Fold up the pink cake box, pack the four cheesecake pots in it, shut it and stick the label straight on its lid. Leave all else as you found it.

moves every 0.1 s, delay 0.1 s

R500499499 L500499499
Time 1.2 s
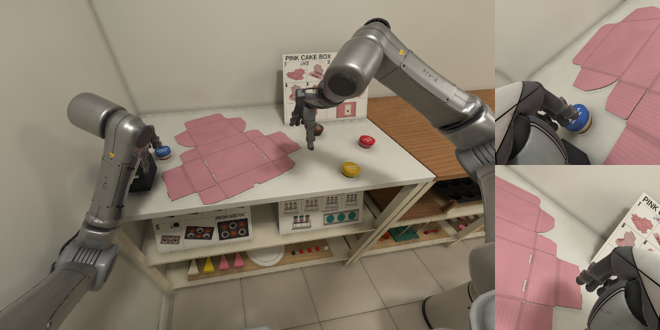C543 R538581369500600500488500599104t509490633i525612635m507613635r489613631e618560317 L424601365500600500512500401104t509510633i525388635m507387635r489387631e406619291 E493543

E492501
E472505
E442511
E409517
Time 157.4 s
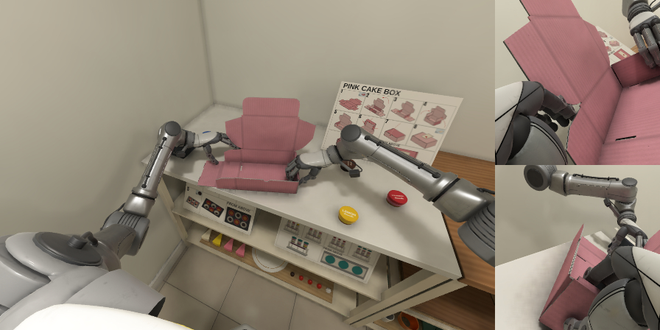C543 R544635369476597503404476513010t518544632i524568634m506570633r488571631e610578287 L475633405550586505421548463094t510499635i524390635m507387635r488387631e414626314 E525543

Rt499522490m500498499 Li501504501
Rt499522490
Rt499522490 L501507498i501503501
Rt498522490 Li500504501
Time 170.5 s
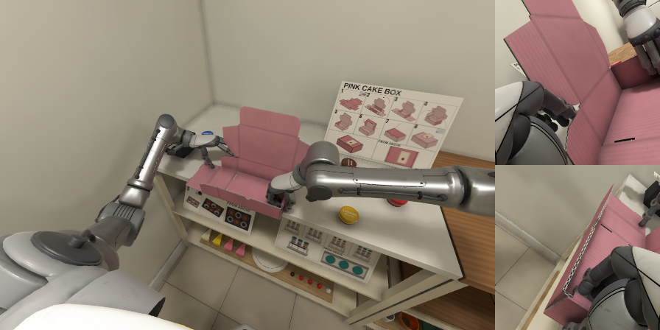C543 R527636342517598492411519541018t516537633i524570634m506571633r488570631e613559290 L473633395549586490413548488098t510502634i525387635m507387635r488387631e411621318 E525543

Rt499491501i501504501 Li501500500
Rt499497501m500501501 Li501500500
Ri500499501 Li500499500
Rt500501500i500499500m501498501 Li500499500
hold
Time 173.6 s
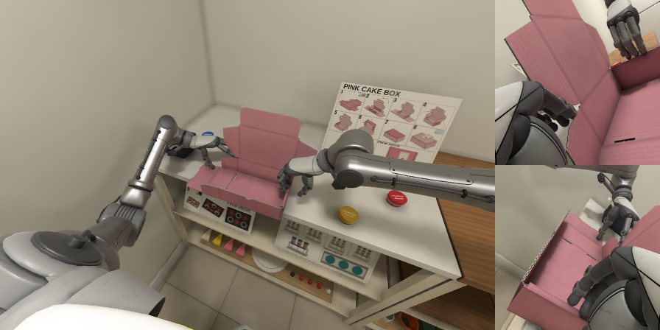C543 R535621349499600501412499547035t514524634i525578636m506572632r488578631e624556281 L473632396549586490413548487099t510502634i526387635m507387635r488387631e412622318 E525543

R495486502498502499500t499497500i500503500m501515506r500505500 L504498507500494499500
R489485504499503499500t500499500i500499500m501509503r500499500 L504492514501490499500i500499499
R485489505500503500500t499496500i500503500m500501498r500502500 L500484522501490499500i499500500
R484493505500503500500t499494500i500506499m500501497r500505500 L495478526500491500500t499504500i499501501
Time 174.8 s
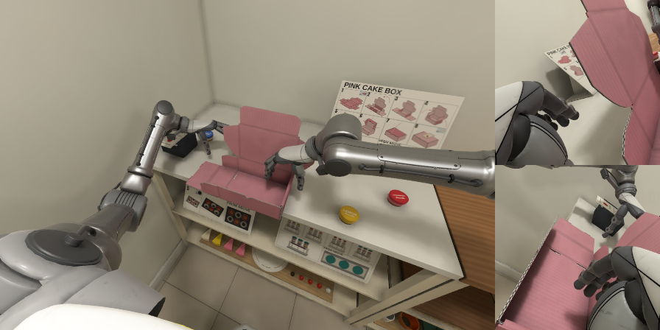C544 R527615352500600500416500554096t509495634i525608636m507607636r489607632e618552286 L470623409549587496416547472104t509510633i525388635m507387635r488387631e413615324 E525543

Ri500505499r500506500
hold
Lt501495502i500496499
Lt504470505i501484493m500490499r500496499
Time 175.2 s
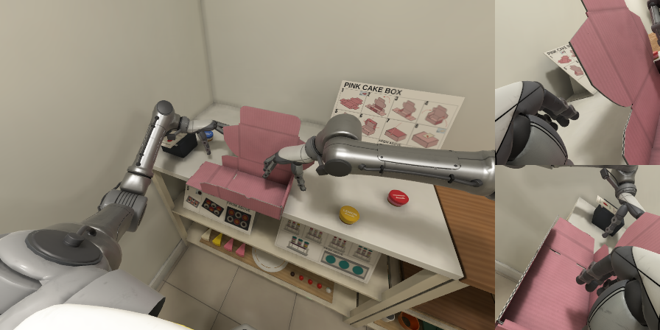C544 R527615352500600500416500554104t509489633i525613635m507613636r489613632e618552286 L470623409549587496416547472104t509509633i525387635m507387635r488387631e413615324 E525543

Lt511433499i503469482m499475495r498487496
Lt517406476i503465474m499457482r495468484
Lt515423468i502476479m498462478r494469482
Lm499478483r495474480
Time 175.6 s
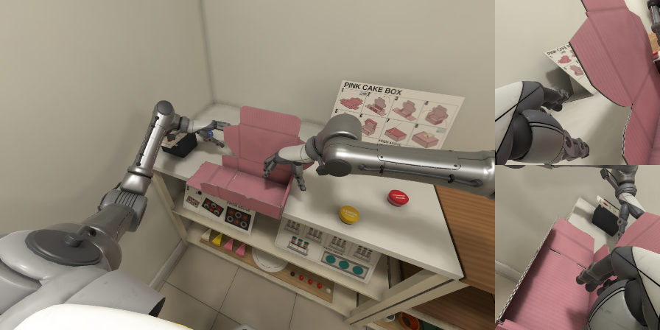C544 R527615352500600500416500554104t509489633i525613635m507613636r489613632e618552286 L470623409549587496416547472051t526415619i528352613m505343619r483356617e413615324 E525543

Lm499491491r498490491
Lt502494494i501497496m500499499
Lt500500497i502506505m500532521r501515512
Lt499506499i503514512m500593518r504566522
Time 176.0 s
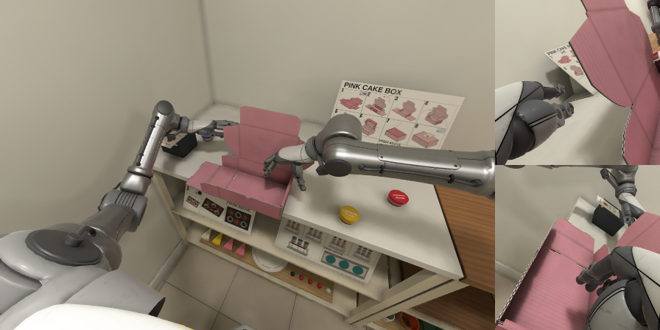C544 R527615352500600500416500554104t509489633i525613635m507613636r489613632e618552286 L470623409549587496416547472034t530399605i529352613m505345620r482350612e413615324 E525543

Lt498513499i502524516m501613471r507605490
Lt498512499i502518511m501577438r506588444
Lt498510499i501510505m501524446r504539436
Lt500503497i500508502
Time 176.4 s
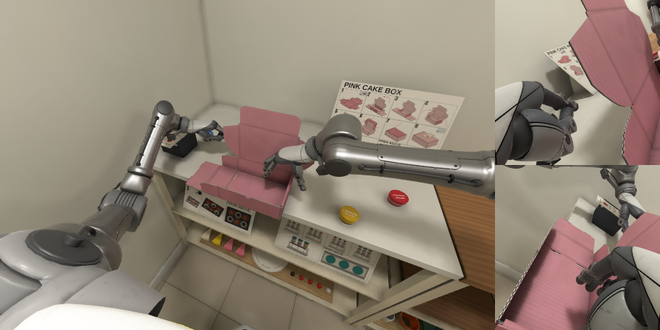C544 R527615352500600500416500554104t509489633i525613635m507613636r489613632e618553286 L470623409549587496416547472000t528412603i531381632m506457577r489460573e413615324 E525543

Lt500502499i500500499
Li500498498
R501503499 L500500499501502501500i501496497m500500498
R501509499 L499502500502505503500t500500499i501496497
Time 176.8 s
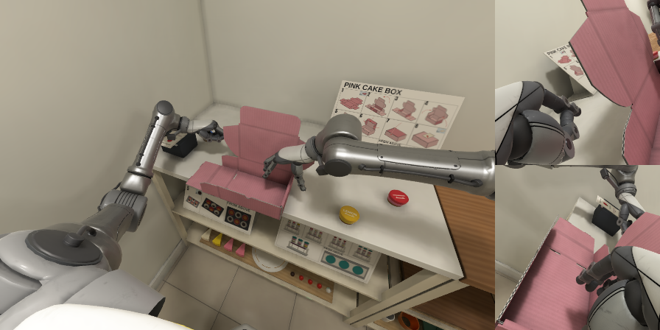C544 R527616352500600500416500554104t509489633i525613635m507613636r489613632e618553286 L470624409549587496416546473000t527415603i530386634m506456571r489459563e413615324 E525543

R501519498 L497505501503509505500i501496497m500500498
R500527498501501500500 L495508503504512506500i500496497
R500532499 L494510503505515507500i500496497
R501533499500501500500 L493510503506516508500i500496497
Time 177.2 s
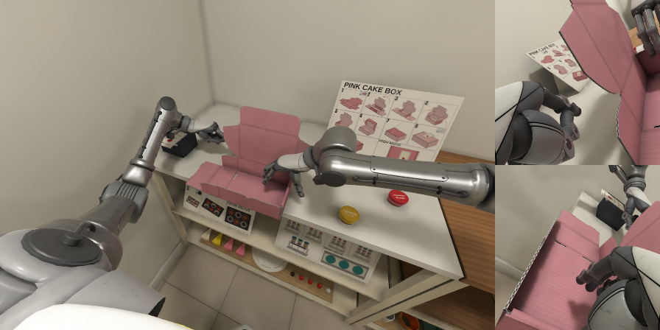C544 R527624352500600500416500554104t509489633i525613635m507613636r489613632e617558286 L468627410542590494410541487000t527415603i530385634m506456571r489459563e413611328 E525543

R501531498500501500500 L493510503506517508500i501496497
R500526498 L493511503506517508500i501496497
R500521498e495514500 L494513499506515508500i501496497
R501518498e496510500 L495518492505512506500i500496497
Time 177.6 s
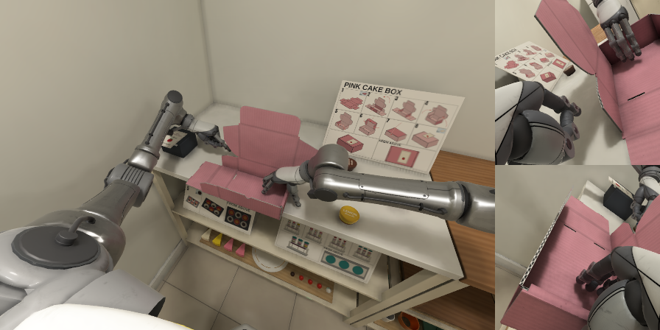C544 R527639352500600500417500555104t509489633i525613635m507613636r489613632e616569285 L464634412529595493406530516000t527415603i531385634m506456571r489459563e417601337 E525543

R500513498 L494518482503507504500i500496497
R501513497 L492517474501501502500
R501512498m499500501 L492511469500495501500i501496497
Rm499500502 L494505466499491500500i501496497
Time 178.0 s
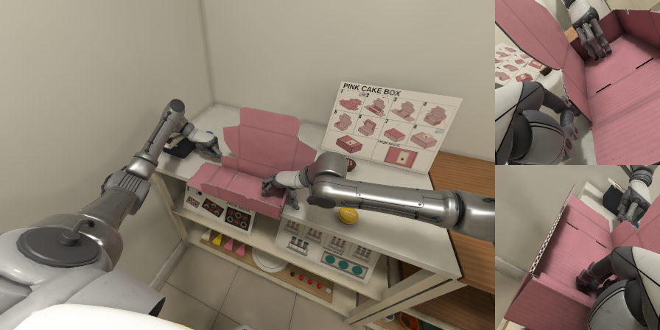C543 R527640353497600503417496555104t509489633i525613635m507613634r489613632e616572285 L461641403525597496405525520000t527415603i530385634m506456571r489459563e411610330 E525543

L499501464499489499500i501496497
Rm499501503 L506500464499487499500i502495496
Rt500501501 L513501466500486497500
Rt500502501 L518502469500484495500i502496496e499531459
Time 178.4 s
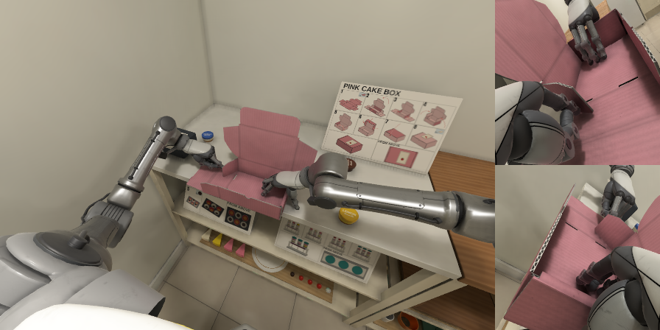C543 R527640353497600503417495555104t509489633i525613635m507612634r489613632e617572285 L463642389527596501404527501000t527415602i530383632m506456570r489459563e403621312 E525543

Rm499501503 L522504474500483494500i502496496
L525505479500483493500
Rm499502503 L526506485501484492500i501495498
L526508491502484491500i500498500
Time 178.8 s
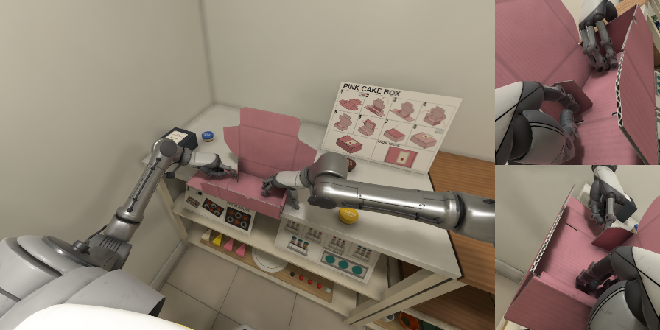C543 R527640354497600504416495555104t509489633i525613635m507612635r489613632e617572285 L473644380535593509409536478000t527415602i532380629m506456570r489459563e407634296 E525543

Rt500502500 L523507496502487492500
L517505500502491495500i500501501
L509503501502494498500
Rm498502502 L502500500
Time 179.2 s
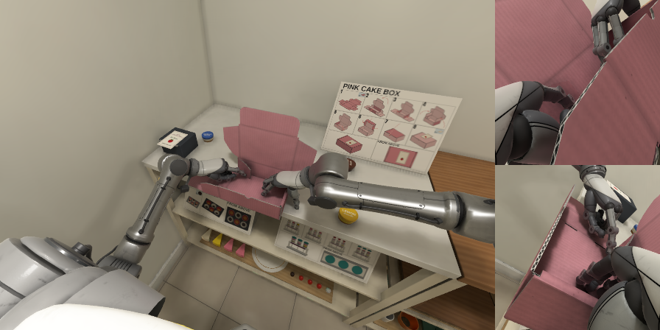C543 R527640354496600504416495555104t509490633i525613635m507612636r489613632e617572285 L480646380540590516416543467000t527415602i532380629m506456570r489459563e413639289 E525543

Rt500501501 L493497498500500500500i500498500
L483494495499500502500i500498500
L472493496498500503500i499500500e483493499
Rm498503501 L463492500498501504500i499502501e479490503
